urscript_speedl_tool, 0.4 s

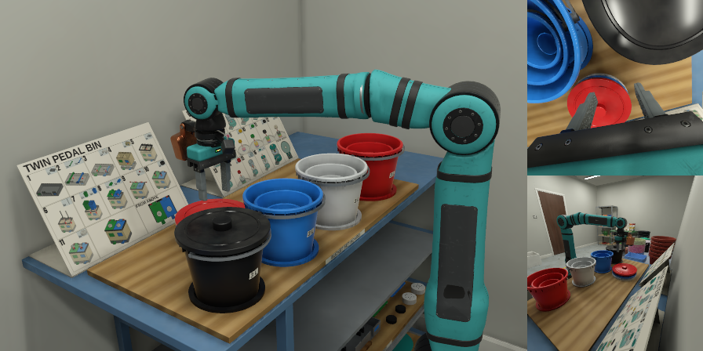R -139 527 1234, 0 100 -1, -70 0 -72, 62. Camera 722, -2 37 93, 100 4 0

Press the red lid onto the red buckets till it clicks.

speedl(in_tool([-0.178, -0.129, 0.099, 0.00, 0.00, 0.00]), a=5)
rq_move(111)
